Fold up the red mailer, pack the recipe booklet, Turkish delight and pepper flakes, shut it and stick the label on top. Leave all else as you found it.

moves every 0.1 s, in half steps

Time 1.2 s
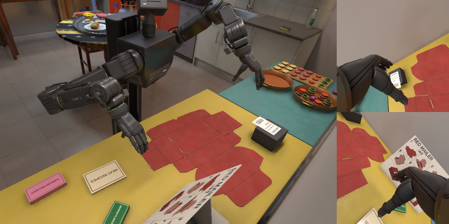C537 R486634382500600500585500447080t513490603i518589604m503590605r489590602l476588586e406623422 L590600438500600500415500553081t513510603i518411604m503410605r489410602l476412586e567555527

R500498502 L500498504
R500494502 L498496504
R500486504e500488500 L498486502e500490498
R498474504e500474500 L498474502e500476498
R498458504e500458502 L500458502e500460498
R498444502e500448500 L500446504e500448498
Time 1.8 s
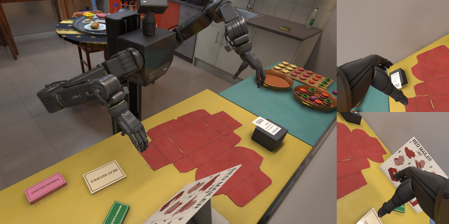C537 R486631382500600500585500447080t513490603i518589604m503590605r489590602l476588586e406620422 L590597438500600500415500553081t513510603i518411604m503410605r489410602l476412586e567552527

R500432502e502440496 L500432504e498442498
R500430502e504438496 L498430504e498440498
R500430502e502438496 L498430504e498440498
R498434502e502440498 L498436504e498442498
R498440504e500442500 L500440504e500444498
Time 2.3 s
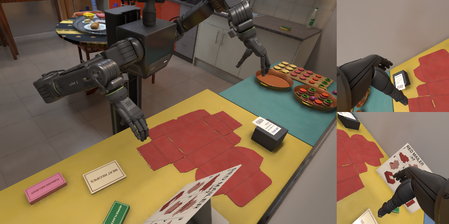C537 R486618382500600500585500447080t513490603i518589604m503590605r489590602l476588586e406608422 L590583438500600500415500553081t513510603i518411604m503410605r489410602l476412586e567540527

R498442504e500442500 L500442504e500444498
R500442504e500442500 L500442502e500444496
R500440502e500440500 L500442502e500442496
R500438502e500440500 L498438502e500440496
R500436502e500438500 L498436504e500440498
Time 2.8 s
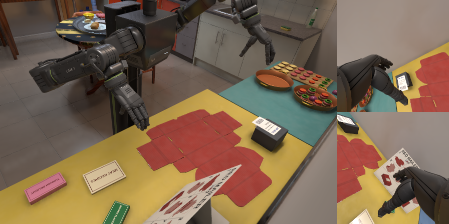C537 R486606382500600500585500447080t513490603i518589604m503590605r489590602l476588586e406597422 L590572438500600500415500553081t513510603i518411604m503410605r489410602l476412586e567529527

R498436504e500438500 L498436504e500440498
R498436504e500438500 L500436504e500440498
R498436504e500438500 L500438504e498440498
R500440504e500440500 L500442504e500442498
R500448502e498442502 L498448504e500444498
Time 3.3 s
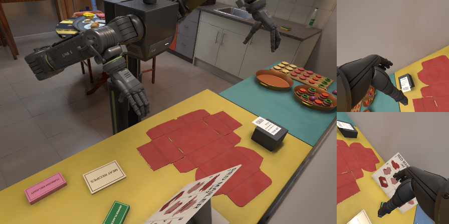C537 R486594382500600500585500447080t513490603i518589604m503590605r489590602l476588586e406585422 L590560438500600500415500553081t513510603i518411604m503410605r489410602l476412586e567516527

R500458502e498448504 L498458504e502448498
R500472502e498464504 L498470504e502464498
hold
R500492504
hold
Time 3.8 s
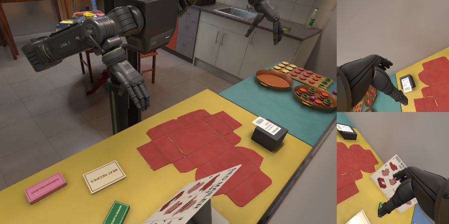C537 R486589382500600500585500447080t513490603i518589604m503590605r489590602l476588586e406578423 L590555438500600500415500553081t513510603i518411604m503410605r489410602l476412586e567510527

hold
hold
B500500499
L500498504 B498498490
B495495474
B492492456
